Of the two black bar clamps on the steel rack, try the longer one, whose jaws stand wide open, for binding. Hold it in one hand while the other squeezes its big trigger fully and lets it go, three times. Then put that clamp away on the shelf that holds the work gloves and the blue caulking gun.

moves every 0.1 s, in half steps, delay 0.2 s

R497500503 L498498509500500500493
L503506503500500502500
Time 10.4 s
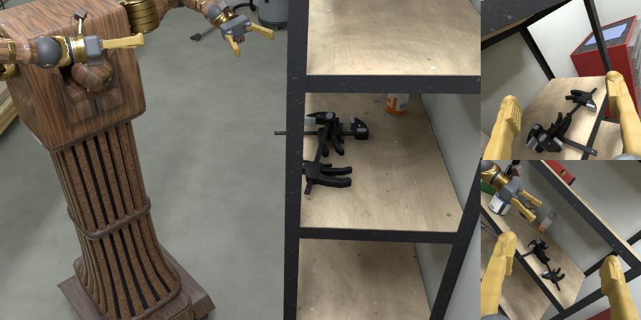C538 R432627536593508537537457418100e325594473 L504651579551508414415519451100e434652695

L507516494503498505487
L515532474508494510500
L524552454514490515494
L533566437518488516500
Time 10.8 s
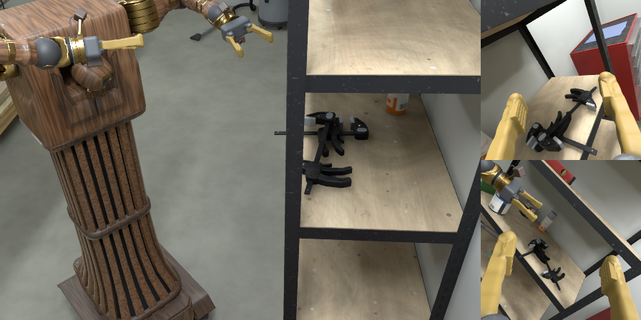C538 R432627536593508537537457418100e325595473 L505654577552511415415517450086e437655693

L538574430521486520493
L537578426521486522500
L535580427523484521493
L535580427523484521500
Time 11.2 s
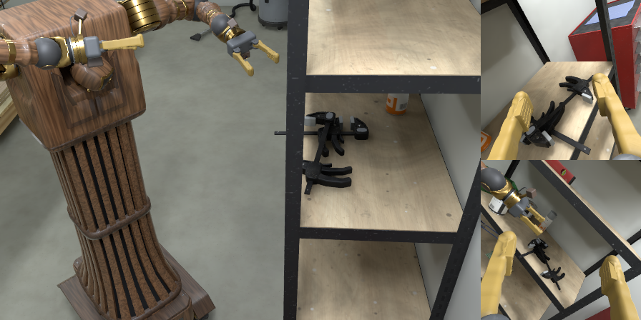C538 R432627536593508537537457418100e325594473 L511666565556526421417514445073e455662683

L538578432523484521494
L543578435525484521500e645300342
L542580431525484521493
L538582424523484521500
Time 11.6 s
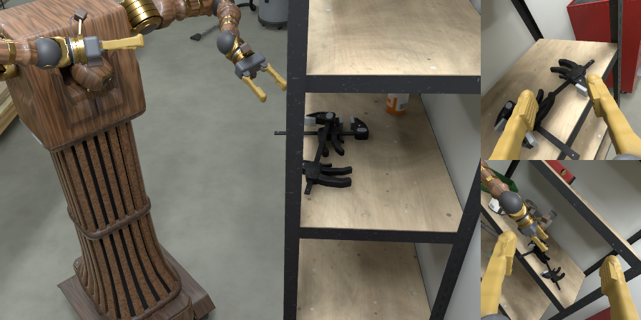C538 R432627536593508537537457418100e325594473 L518680551559543432421512440060e477646667

L533584419523486521497
L529582420522486524500
L528580426522486524500
L521568438519488520500
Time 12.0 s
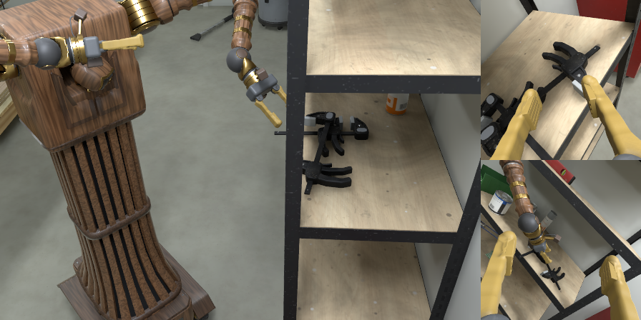C538 R432627536593508537536457417100e325594473 L526694538559558444426512434050e490622637

L514552452514492515500
L506532470508496510500
hold
L498506500
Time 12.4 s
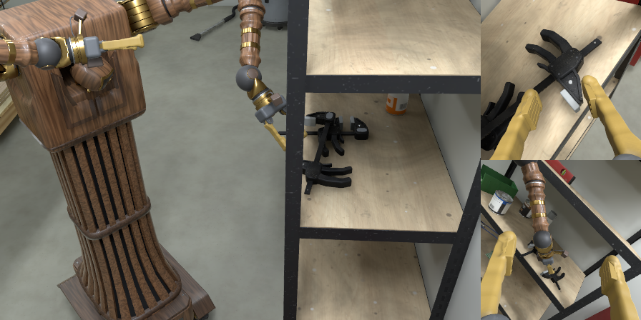C538 R432627536593508537537457417100e325594473 L530704528556568453429511431050e492619618

hold
hold
hold
L497500507
hold
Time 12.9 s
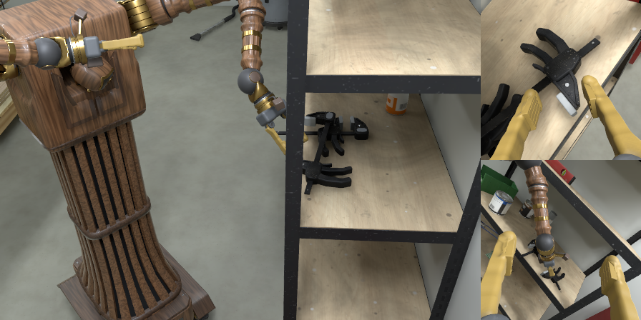C538 R432627536593508537537457418100e325595473 L530705527555569454429510431050e492619616

L496500511
L496500511
L496500511
hold
hold
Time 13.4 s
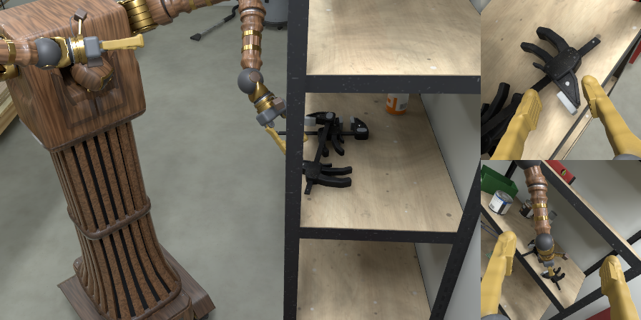C538 R432627536593508537537457418100e325595473 L530705528555569454429510431050e492619617

hold
L500512502500498500500
L503526497
L510546492
L515558486
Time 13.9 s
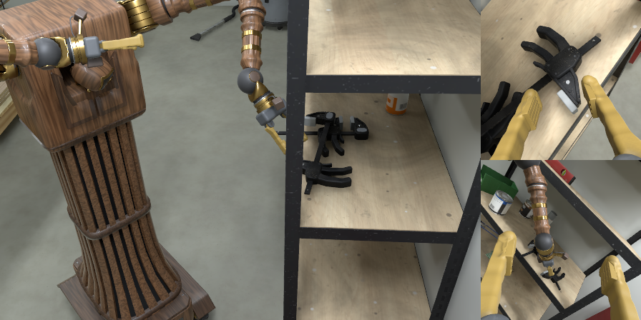C538 R432627536593508537537457418100e325595473 L530706528555569454429510430050e493620616

L517556486500500502500
L515546486
L514530491
L509520494
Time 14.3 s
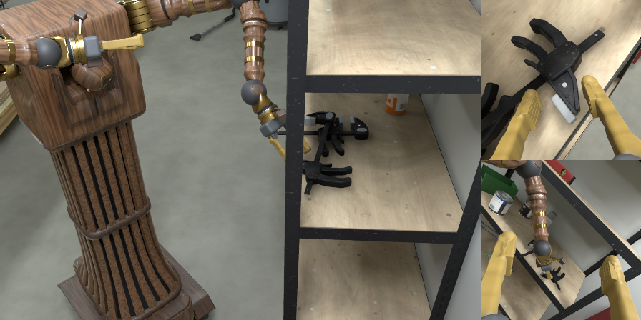C538 R432627536593508537537457418100e325594473 L533715525555570454429510430050e493626610

L504512499
L501506504
hold
L499500506500500500460
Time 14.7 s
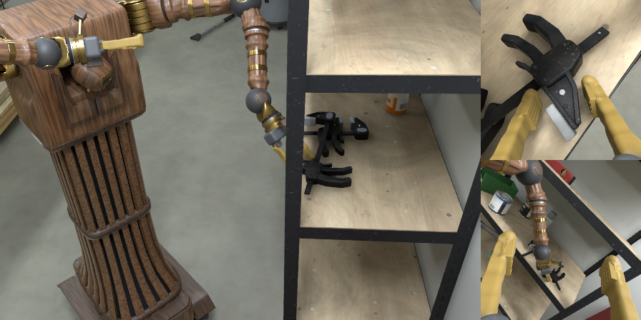C538 R432627536593508537537457418100e325594473 L534719523555570454429510430050e494629608

L499500506500500500460
L497500507500498500460
L497500507500498500460
hold
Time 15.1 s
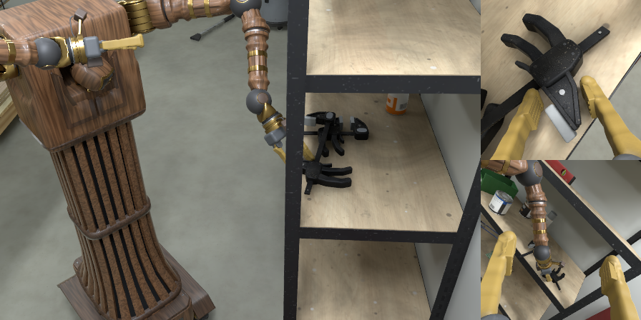C538 R432627536593508537537457418100e325595473 L535719523555570454429509430032e494629608

L497498505502500500500
hold
L497496505
L497492505
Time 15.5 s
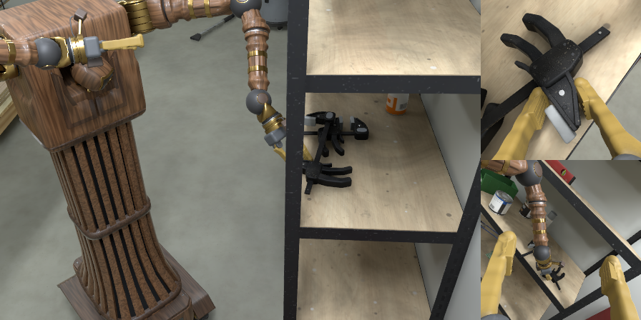C538 R432627536593508537537457418100e325595473 L535719523555570454429509430032e494629608

L497482505
L495470507
L486454509
L476442510
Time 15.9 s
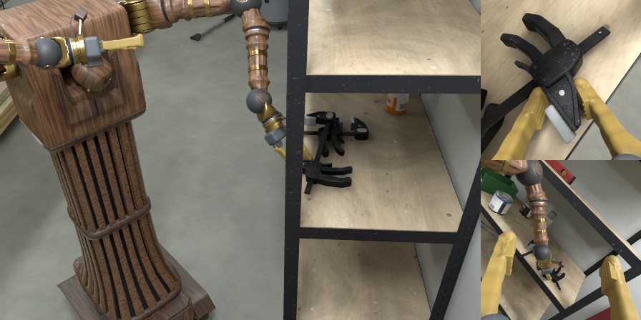C538 R433627536593508537537457418100e325595473 L535717523554570454429509430032e493627609

L469442507
L471452507
L479470507
hold
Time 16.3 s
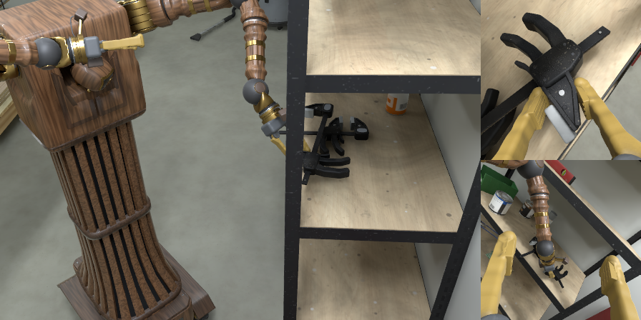C538 R432627536593508537537457418100e325595473 L531708524555570454429509430032e492621612

hold
L497498507503500497500
hold
R497498505 L495498505
R502502502502504502500 L491496504503502495500
R509508496507508505500 L482496504505504493500
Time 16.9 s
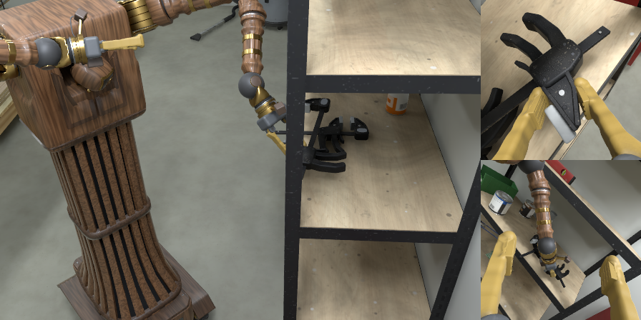C538 R432627536593508537537457418100e325595473 L530706524555570454429509430032e492620612

R520518489513516511500 L470496505506508490500
R529528483520524516500 L460496505506510488500
R534536478523528519500 L452494505505512487500
R537538475525530521500 L448494506507514484500
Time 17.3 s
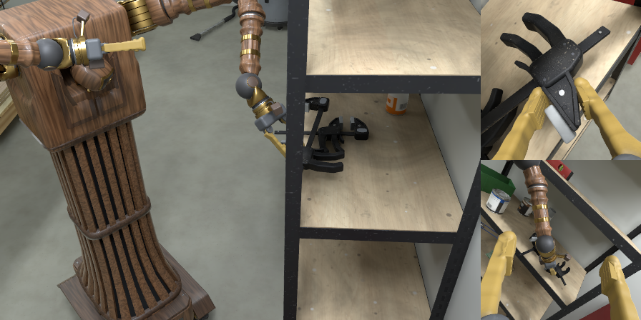C538 R436630533595511530532464412100e329593475 L526706524556568453427513433032e492620612

R539540473528532522500 L444496506507514484500
R537542471528532522500 L442496505507514484500
R537544471528532522500 L442496507507514486500
R535544472528530524493 L444494506507516486500
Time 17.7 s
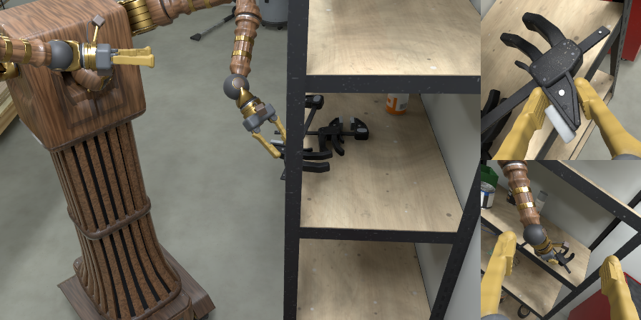C538 R442636529597518517521480404100e338591477 L518705524557565451424520438032e492620612

R535544472528530524500 L444494506507516484500
R534544470528530524491 L442494505507516484500
R534546470528528524500 L442496505507514484500
R534548470530528524500e543510511 L442496505507514484500
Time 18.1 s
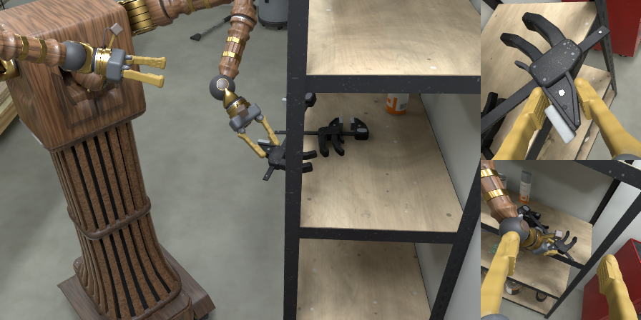C538 R448644523595530504505498400090e345591480 L509705524558562447421528446032e492620610

R532550470530528524500 L442496505507514484500
R532552470530526524500 L442494505507516484500
R532552470530526526500 L442494505507516486500
R534556468532524526500 L442496505507516486500e491500451
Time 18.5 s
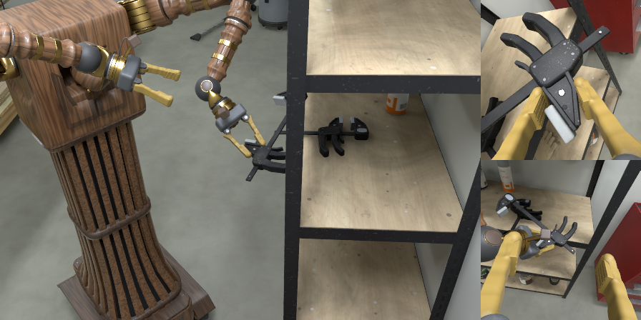C538 R455653517590544495487515402090e352590483 L499704524559559445419537453032e491620606

R536560467532524526500 L441496503507514484500e490500445
R536564469532522526500 L441496503507514484500e487502441
R536568469532522526500 L443496503507514484500e488504445
R535574472535522527500 L443496501507516484500e486504448
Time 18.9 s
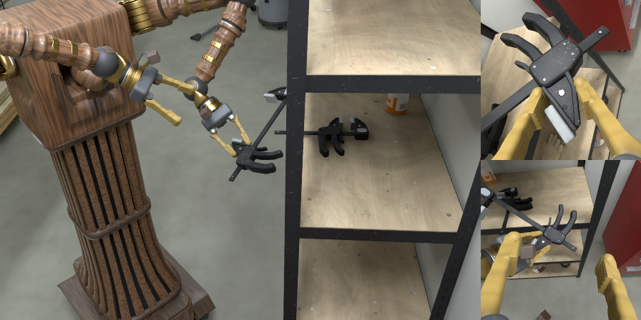C538 R461663511581558493470530410090e359592486 L490704525558556441419544462032e490619599

R537580473535520527500e574528537 L443496501507516484500e484504446
R543578472534520525500e571558517 L444496498507514484500e483504442
R549574471533518521500e565592489 L446494496507514486500e482504447
R545576473533516519500e556626465 L450496495505514487500e483504451
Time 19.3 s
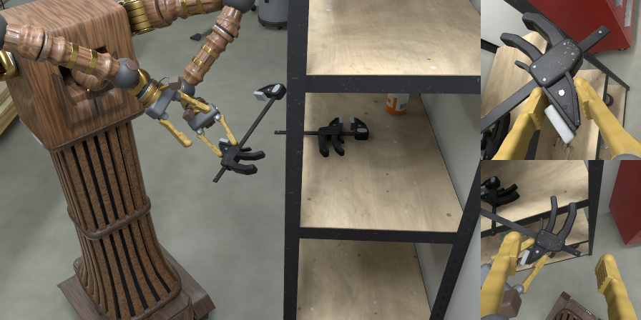C538 R469676505569572497453542422090e368595491 L480703524558553438420552471032e488620592

R535566482526510517500 L458496497504512489500e485504462
R520552489519508512500 L469498499502508491500e487504468
R507528496512504506500
L490496502
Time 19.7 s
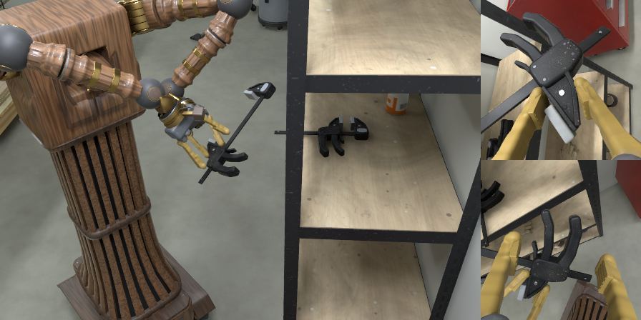C538 R478688500561579505442549435090e375609488 L473703523556551435422558478032e485620585

hold
hold
hold
L497498505501500496500
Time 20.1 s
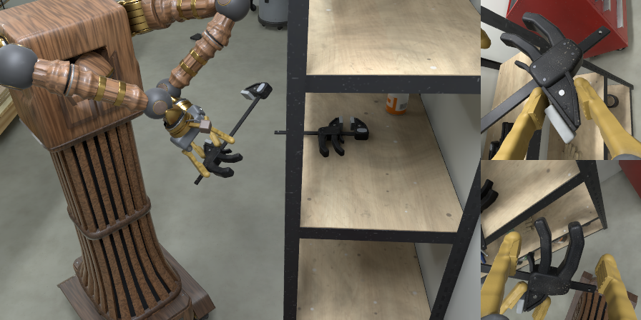C538 R478690499560580507440550438090e376612486 L471703523556551434422559479032e485620584

hold
R495496507
R496494509
hold
hold
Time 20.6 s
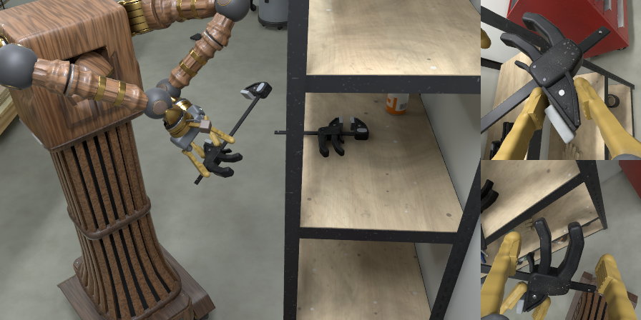C538 R478690499560580507440550438090e376612486 L471703523556550435422559479032e485620584

hold
hold
R506510509498500498496
R519522510497502497493
R529536512497502495500
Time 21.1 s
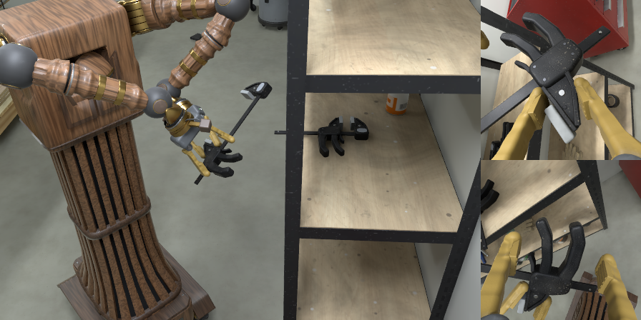C538 R479690499560580507440550437089e376612487 L471703523556551435422559479032e485620584

R533540511 L497498503
R529538510
R521530510500502498485
R505518505
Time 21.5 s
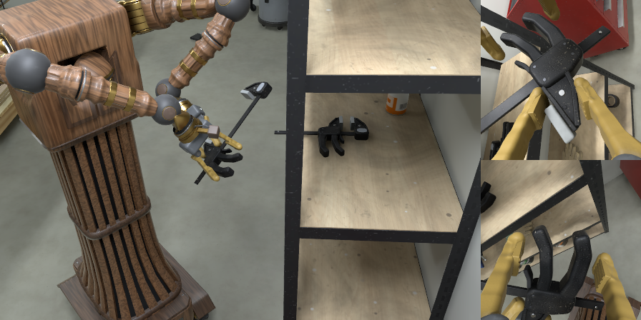C538 R485697500561579506441550437083e382618490 L471703523556550435422559479032e485620584

R494510501500500498479
R487508499
R485506497
R488504501
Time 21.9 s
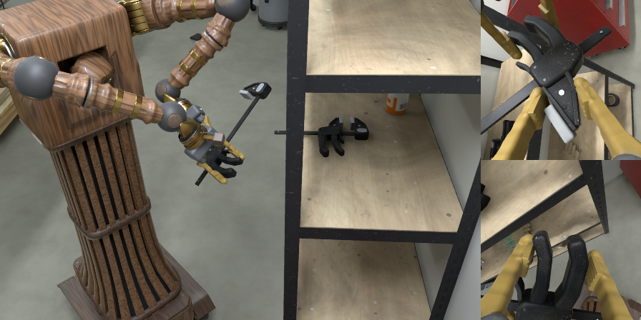C538 R485701499561579506441551438053e382621489 L472703523557551435423559478032e485620584

R490500502498500498497
hold
R493496506498500498490
R494496508500500498490
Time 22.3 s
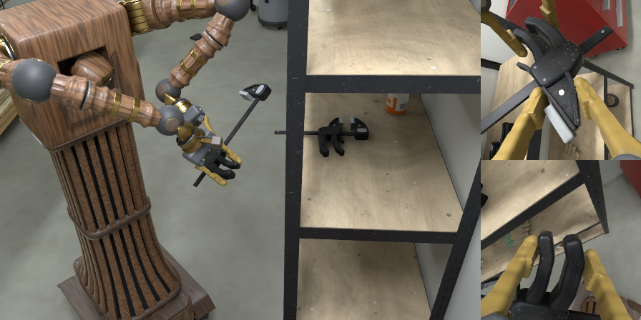C538 R485702498561579506441551437050e382621489 L471703523556551434422559480031e485620584

R494494510500500498490
R494496510500502498490
R494496510500502500490
hold
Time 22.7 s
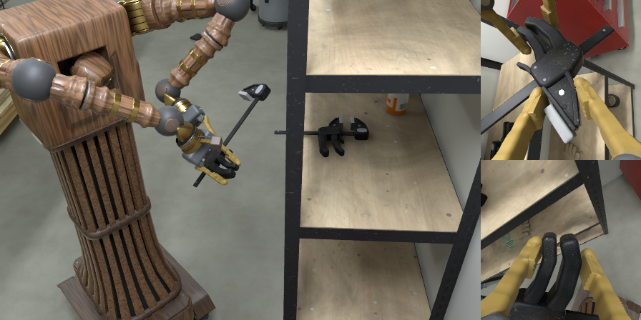C538 R485702498562578505441550437042e382621489 L471703523556550435422560479031e485620584

R496494509502502500510
R499490513502502500506
R504486518500502500521
R506486519
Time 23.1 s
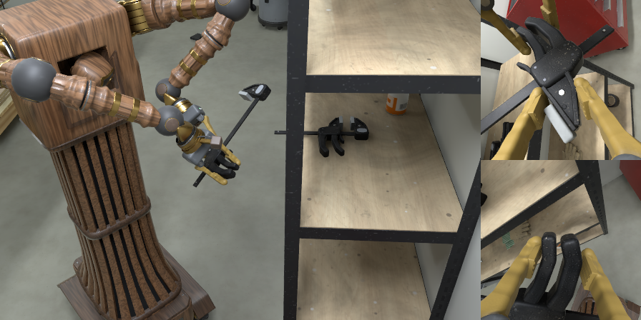C538 R485701499562579506441551437052e382621489 L471703523556551434422559480031e485620584

R507486521500502498528
R503488514
hold
hold
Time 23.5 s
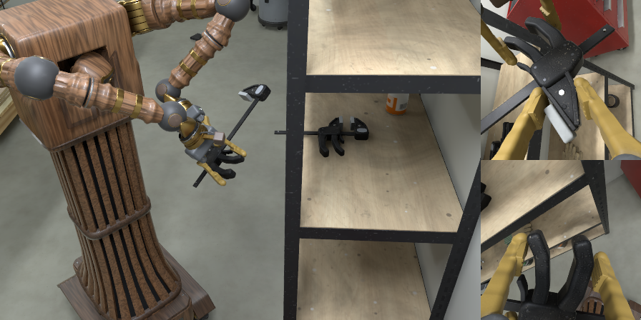C538 R487700500562579505441551438080e383621490 L471703523556551435422559479031e485620584

R494496508500500500488
R491500504
R486504501500500498476
R483506498
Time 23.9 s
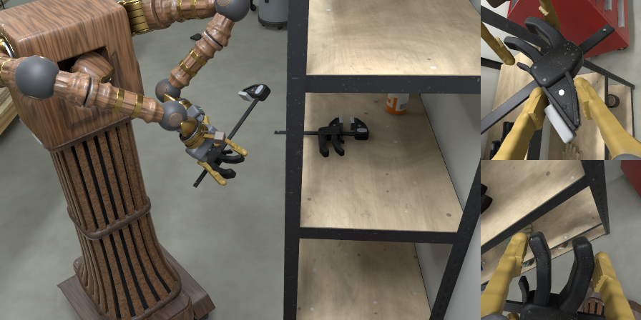C538 R487700500561579506440551438069e383621490 L472703523557550435423559478031e485620584

R483506498498500498500
R486502501498500500497
hold
hold
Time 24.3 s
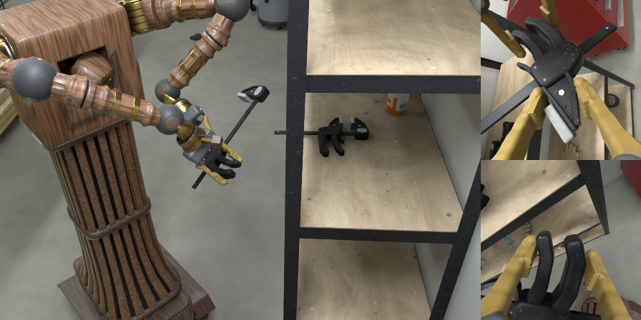C538 R485701498562579505441551437051e382621489 L471703523556551435422559479031e485620584

R494498508500500498490
R494496508500500498490
R494496510500500498490
R494496510500500500490
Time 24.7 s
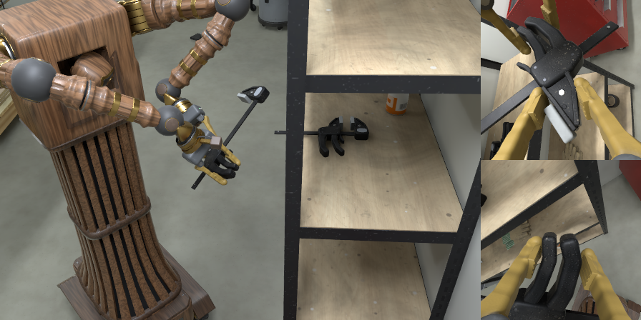C538 R485702498562579506441551437043e382621489 L471703523556551435422559479031e485620584

R496496509500500500490
R496494509
R496494509500502498510
R501490514500504498506
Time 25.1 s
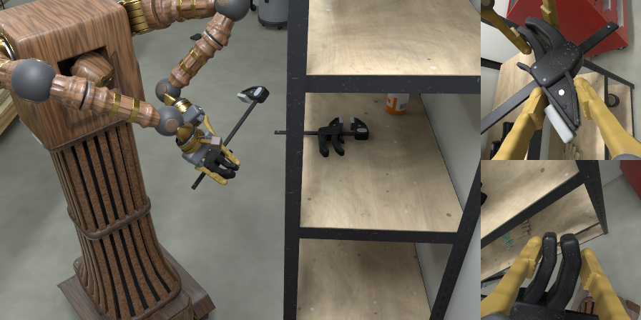C538 R485702498561579506441550436041e382622488 L471703523556551435422559479031e485620584

R504486518500502498521
R506486519500502500500
R506486519500502500528
hold
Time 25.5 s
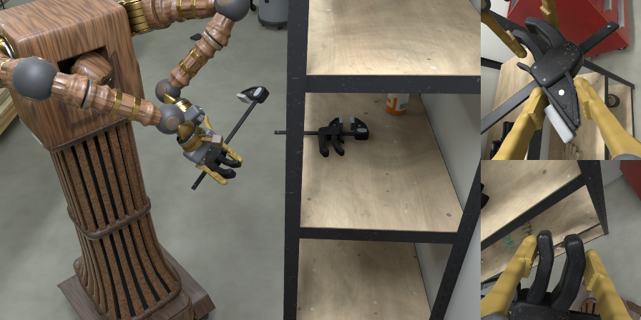C538 R486700500562579506441551437068e382621490 L471703523556550435422559479031e485620584

R498492511
hold
R494496508500500498488
R491500504
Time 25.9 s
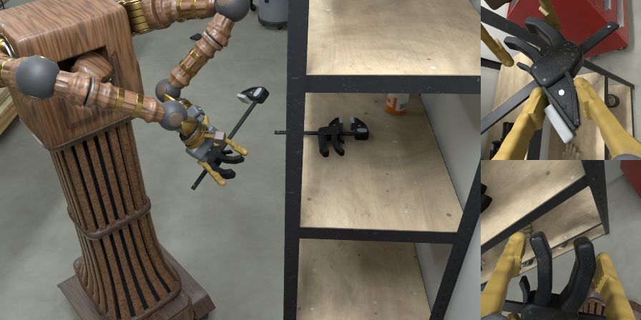C538 R487700500561579505440551438080e383621491 L471703523556550435422559479031e485620584

R486502501500500498477
R483504498
R483504498
R486502501
